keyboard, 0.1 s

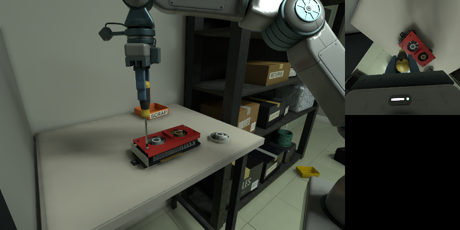R -74 113 460, 1 100 0, 8 0 100, 31. Base. Camera 332, 0 35 94, 100 0 0

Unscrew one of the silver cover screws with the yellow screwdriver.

> x30
